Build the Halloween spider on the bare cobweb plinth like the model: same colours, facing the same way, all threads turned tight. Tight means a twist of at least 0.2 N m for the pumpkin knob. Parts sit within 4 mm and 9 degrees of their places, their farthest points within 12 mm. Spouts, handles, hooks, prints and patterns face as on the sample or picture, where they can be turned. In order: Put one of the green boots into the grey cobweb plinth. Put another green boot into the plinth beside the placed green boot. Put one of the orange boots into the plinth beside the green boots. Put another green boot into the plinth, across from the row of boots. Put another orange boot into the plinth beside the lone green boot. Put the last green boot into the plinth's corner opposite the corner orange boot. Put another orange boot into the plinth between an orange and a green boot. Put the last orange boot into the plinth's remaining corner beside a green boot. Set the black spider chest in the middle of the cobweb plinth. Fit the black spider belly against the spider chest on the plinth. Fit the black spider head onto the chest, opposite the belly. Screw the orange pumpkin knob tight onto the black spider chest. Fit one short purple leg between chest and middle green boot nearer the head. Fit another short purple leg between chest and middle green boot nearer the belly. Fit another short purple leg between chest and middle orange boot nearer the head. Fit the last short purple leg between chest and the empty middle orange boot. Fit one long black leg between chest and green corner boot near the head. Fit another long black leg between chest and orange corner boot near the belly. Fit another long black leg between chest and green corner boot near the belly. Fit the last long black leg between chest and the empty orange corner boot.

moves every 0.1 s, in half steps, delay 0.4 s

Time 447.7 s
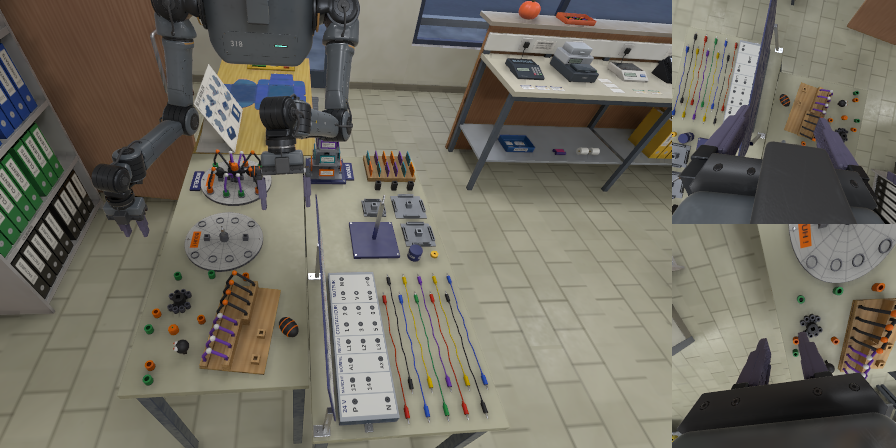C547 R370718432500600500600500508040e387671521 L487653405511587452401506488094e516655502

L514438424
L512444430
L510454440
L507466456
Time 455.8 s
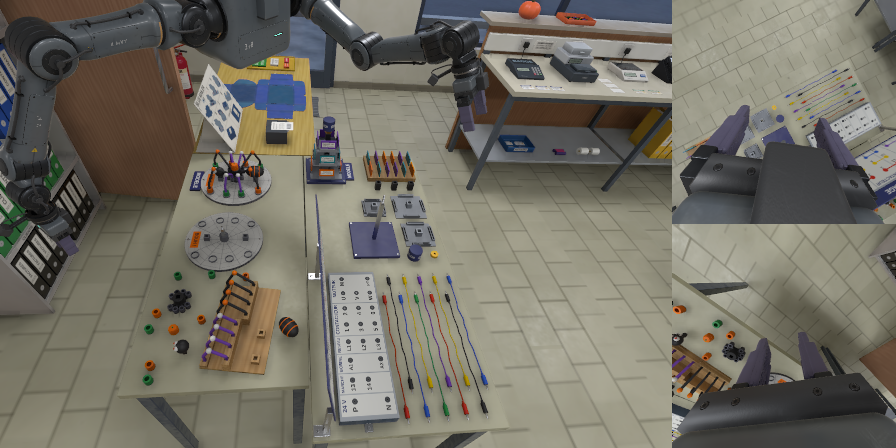C547 R330720413500600500416500555040e361586440 L614625478545587478448505414094e539615553

B496495546
B497496539
B498497532
B499498525
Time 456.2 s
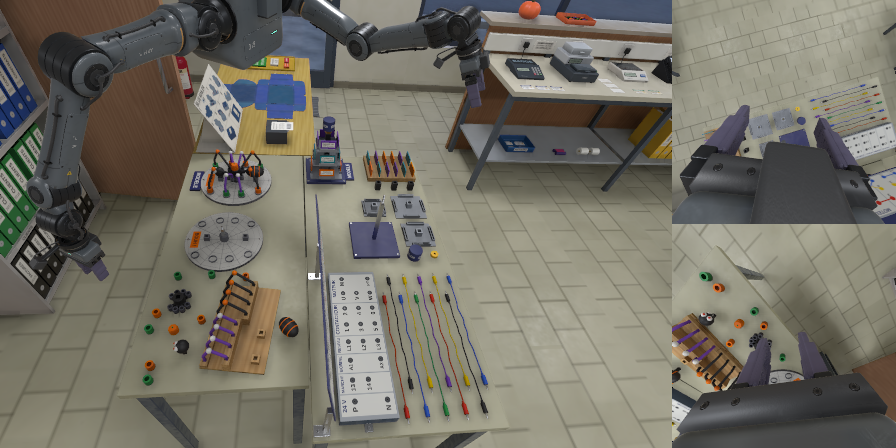C547 R359720394500600500407500537040e385586426 L624625512548587487466505406094e537615572

B499499517
B499499508
hold
hold
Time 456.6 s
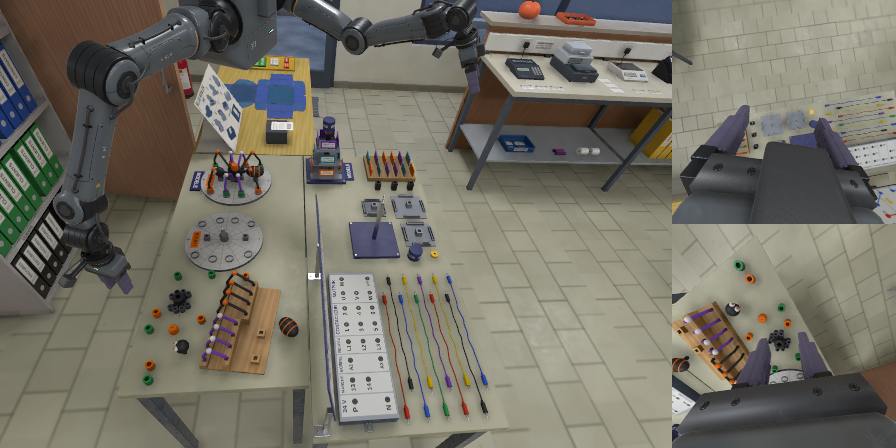C547 R377720385500600500404500526040e400586420 L627625533550587493477505403094e533615584

hold
R500500500
hold
hold
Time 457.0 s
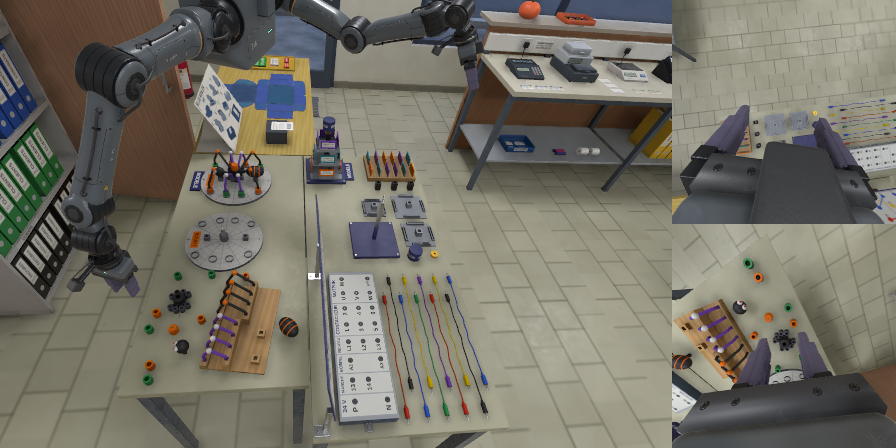C547 R380720383500600500403500524040e405586418 L627625537550587494479505402094e531615587

hold
R500506500 L500506500
R500516500e500516500 L500516500e500516500
R500526500e500526500 L500526500e500528500
R500534500e500534500 L500534500e500536500
R500540500e500540500 L500540500e500540500
R500550500e500550500 L500552500e497546501
R500546500e500546500 L500548500e499544502
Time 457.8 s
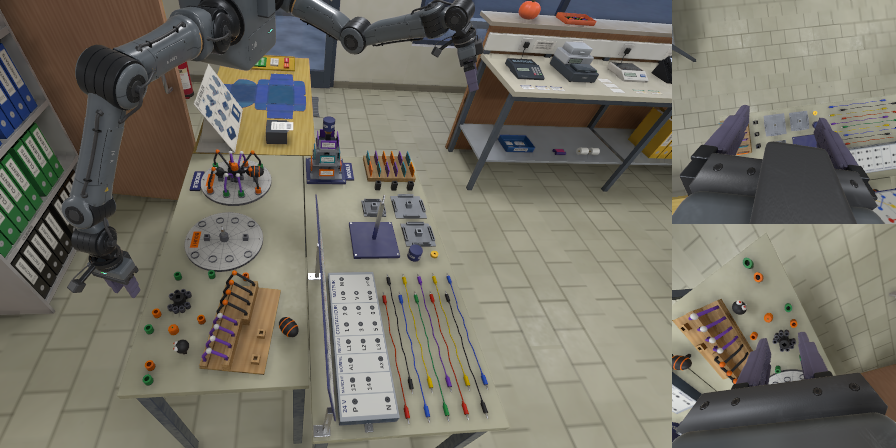C547 R380722383500600500403500524040e404587418 L628627537550587494479505402094e531617587

R500542500e500542500 L500542500e500542500
R500542500e500542500 L500540500e500542500
R500542500e500542500 L500542500e500542500
R500542500e500540500 L500542500e500542500
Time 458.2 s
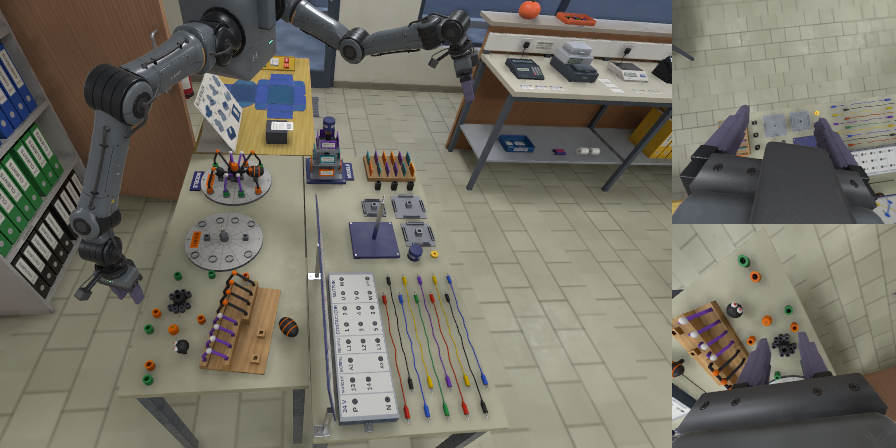C547 R380731383500600500403500524040e404597418 L628637537550587494479505402094e531626587

R500542500e500542500 L500540500e500542500
R500542500e500542500 L500540500e500542500
R500542500e500540500 L500542500e500542500
R500540500e500540500 L500542500e500542500
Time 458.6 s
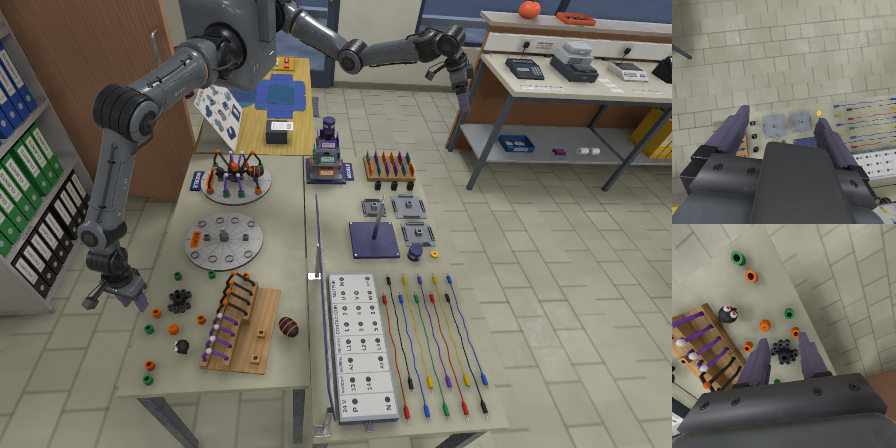C547 R380741383500600500403500524040e404606418 L628646537550587494479505402094e531635587

R500542500e500544500 L500544500e500544500
R499542502e500542500 L500542500e500542500
R500542500e500542500 L500542500e500542500
R500542500e500542500 L500542500e500542500
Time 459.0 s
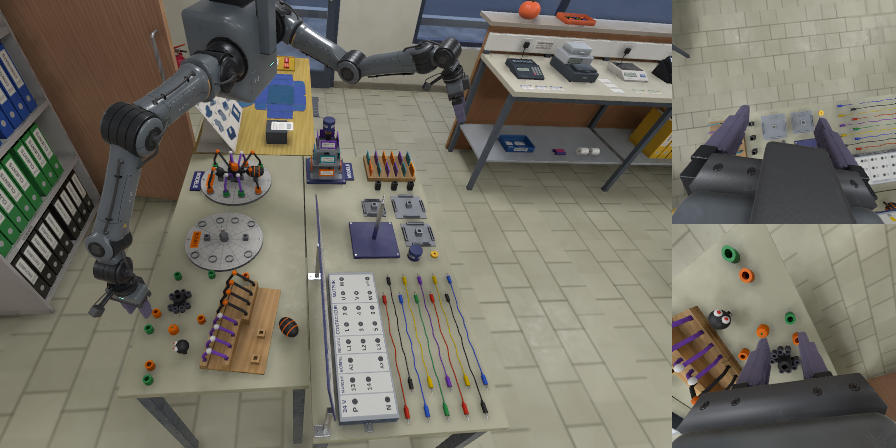C547 R381751383500600500403500524040e404616418 L628656537550587494479505402094e531645587

R500542500e500542500 L500542500e500542500
R500540500e500540500 L500540500e500542500
R500538500e500538500 L500538500e500540500
R500532500e500532500 L500532500e501536498
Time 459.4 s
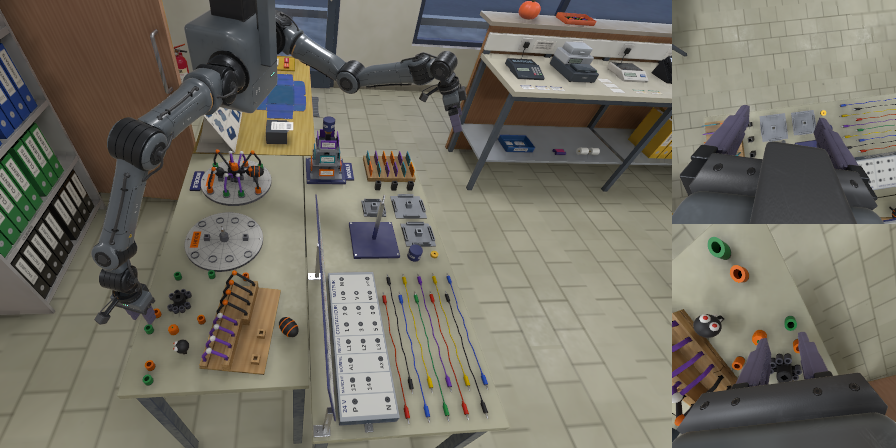C547 R380760383500600500403500524040e404626418 L628665537550587494479505402094e531654587

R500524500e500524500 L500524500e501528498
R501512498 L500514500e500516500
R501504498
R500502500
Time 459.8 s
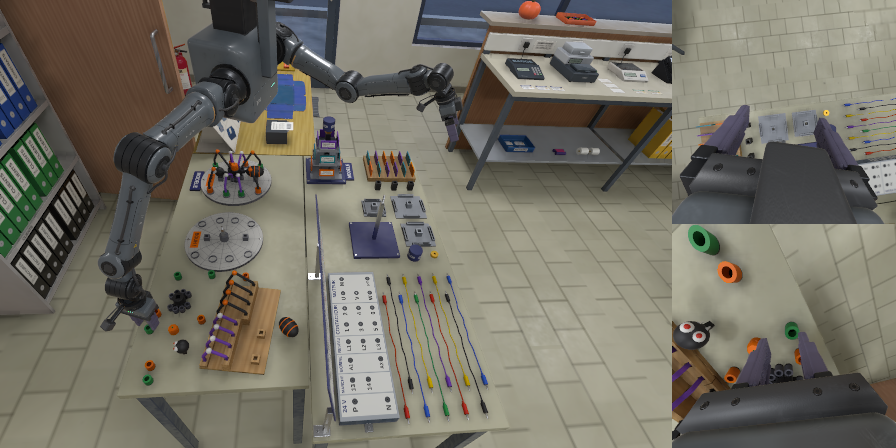C547 R381769383500600500403500524040e404635418 L628675537550587494479505402094e531664587

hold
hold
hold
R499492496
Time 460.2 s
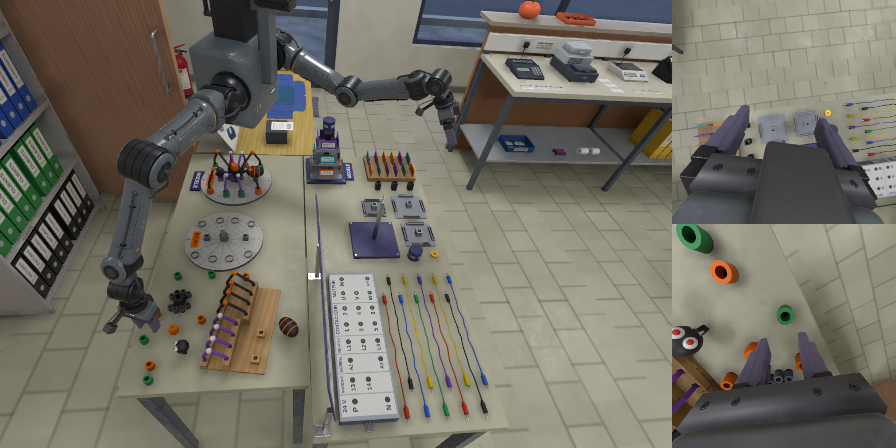C547 R380772383500600500403500524040e404638418 L628678537550587494479505402094e531667586

R498484489
R490484473
R486490461
R484500456
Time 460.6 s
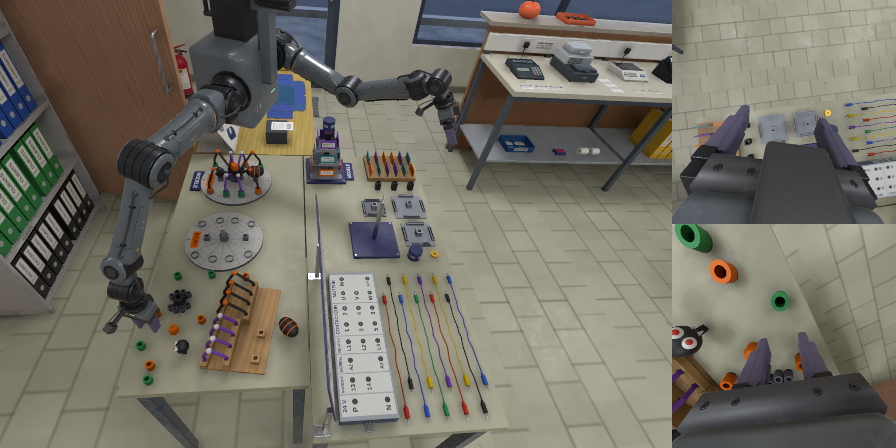C547 R380772383500600500403500524040e404638418 L628678537550587494479505402094e531667586

R484510456
R490516469
R495518483
R498512493
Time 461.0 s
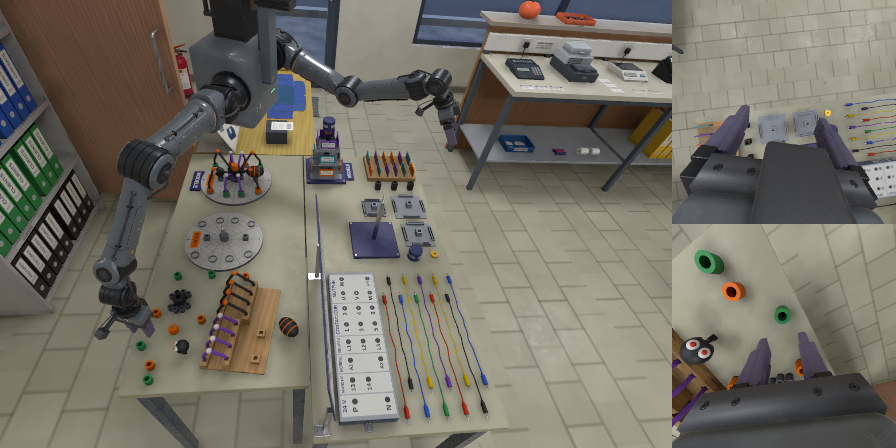C547 R378770377500600500403500524040e404638418 L628678537550587494479505402094e531667586

hold
hold
hold
R500508500
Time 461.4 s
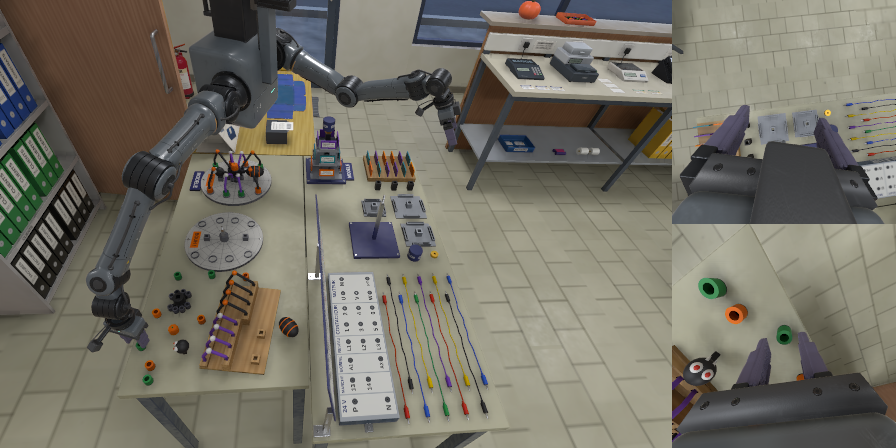C547 R376773371500600500403500524040e404647418 L628678538550587494479505402094e531667586

R500516500
R497526501 L500500500
R498530499
R500528500
R500520500
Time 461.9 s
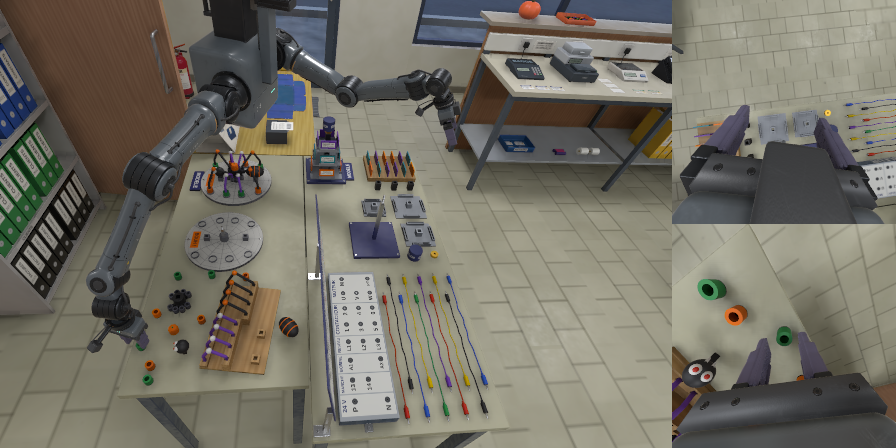C547 R376773370500600500403500524040e404648418 L628678537550587494479505402094e531667586

R501510498500500500500
hold
hold
hold
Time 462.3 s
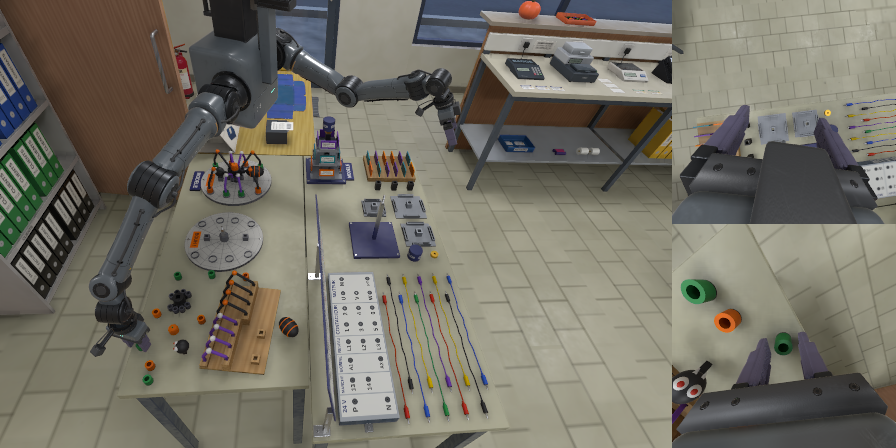C547 R376779371500600500403500524040e404655419 L628678537550587494479505402094e531667586

R500500500500500500460
hold
hold
hold
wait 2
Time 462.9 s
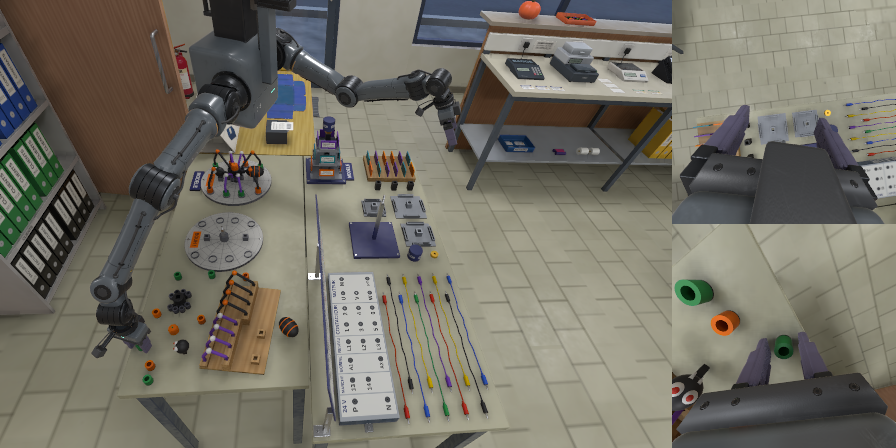C547 R376781370500600500403500524040e404657419 L628678537550587494479505402094e531667586

hold
hold
R501488503
R504478506
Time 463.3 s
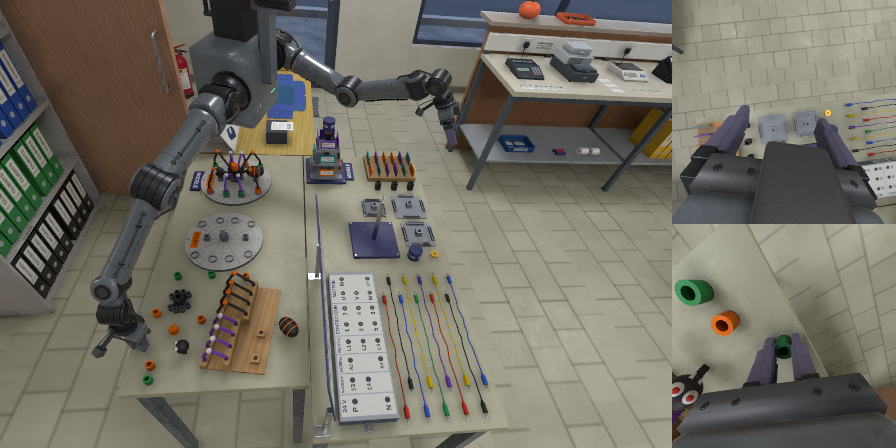C547 R376781370500600500403500524023e404657419 L628678537550587494479505402094e531667586

R514470522
R525468545
R538470568
R549474585
R554476595
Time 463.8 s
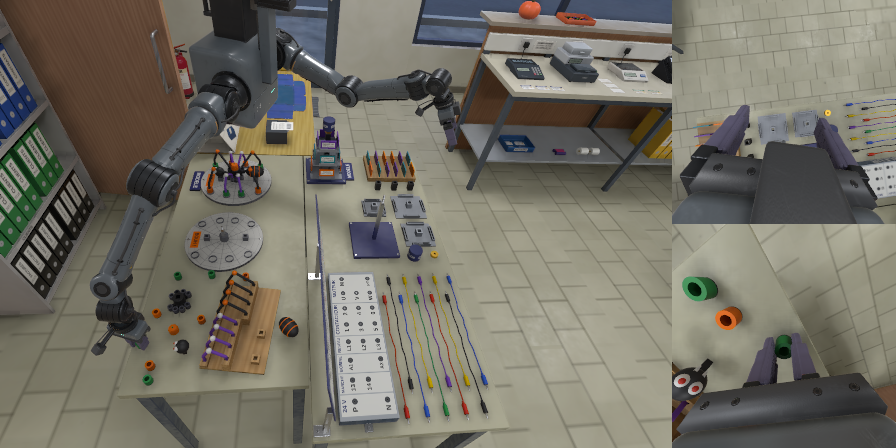C547 R377777372500600500403500524023e404653419 L628678537550587494479505402094e531667586

R556480600
R555484604
R557488605
R557490603e495472509
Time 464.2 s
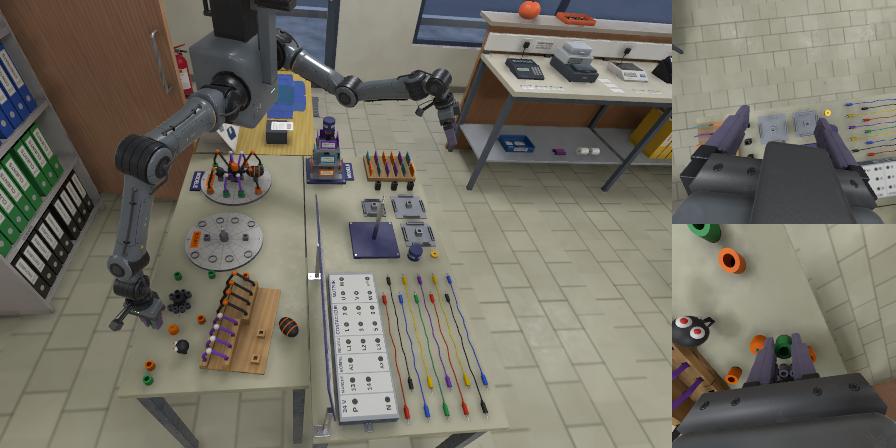C547 R386771388500600499403500524023e404635419 L628678537550587494479505402094e531667586

R558492601
R555494602
R555496602
R558500601
